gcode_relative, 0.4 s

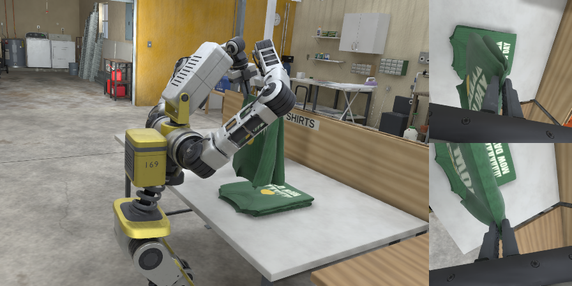R 387 -106 1248, 37 0 -93, 93 -3 37, 7. L 387 107 1248, 37 0 -93, 93 -3 37, 8. Base. Camera -407 -1220 1465, 43 86 -27, 90 -42 8

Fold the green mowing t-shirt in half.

T1 G91 G1 X-0.8 Y-1.5 Z-0.3 A0.0 B0.0 C0.0 S4.6
T2 G91 G1 X0.4 Y-0.9 Z-0.5 A0.0 B0.0 C0.0 S6.0
M100 (base) 2.9 0.0 2.6
